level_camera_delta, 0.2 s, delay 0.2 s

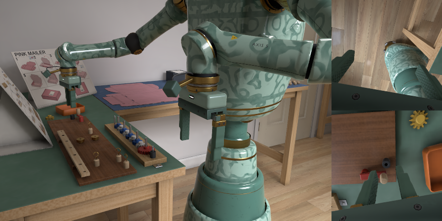R -395 327 1227, 0 100 0, -62 0 79, 33. L 75 249 608, 0 100 0, -47 0 88, 110. Base. Camera 403, 0 28 96, 100 -1 0

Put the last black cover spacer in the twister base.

R500518500500523499491 L500500500
